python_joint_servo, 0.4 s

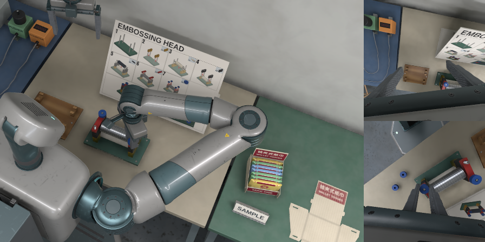R joints 100 32 -94 141 -84 84 -36, 375 -109 120, 0 0 -100, 58 82 0, 27. L joints 119 41 -98 106 -66 95 -90, 549 209 293, 0 0 -100, 43 -90 0, 128. Torso joints 634. Base. Camera -295 -490 1617, 48 16 -86, 47 -88 10
right.servo_j([1.742, 0.554, -1.648, 2.457, -1.470, 1.470, -0.633])
right.gripper.move(0.027)
left.servo_j([2.078, 0.720, -1.712, 1.853, -1.157, 1.651, -1.578])
left.gripper.move(0.128)
torso.move(0.634)
base.move(0.000, 0.000, 0.000)

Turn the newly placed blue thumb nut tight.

right.servo_j([1.775, 0.554, -1.688, 2.462, -1.476, 1.430, 0.433])
right.gripper.move(0.000)
left.servo_j([2.078, 0.720, -1.712, 1.854, -1.157, 1.651, -1.577])
